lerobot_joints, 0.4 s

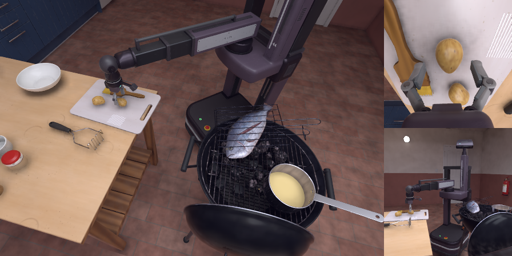R joints 0 101 121 0 -90 -137, 752 -2 118, 0 0 -100, 68 73 0, 62. Torso joints 503. Camera 848 751 849, -34 -48 -81, -86 51 6
{"j1.pos": 0.2, "j2.pos": 100.8, "j3.pos": 121.3, "j4.pos": 0.2, "j5.pos": -90.0, "j6.pos": -137.5, "grip.pos": 89, "t1.pos": 502.9}

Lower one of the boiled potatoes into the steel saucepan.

{"j1.pos": 0.2, "j2.pos": 100.7, "j3.pos": 121.3, "j4.pos": 0.1, "j5.pos": -90.0, "j6.pos": -137.5, "grip.pos": 89, "t1.pos": 478.0}
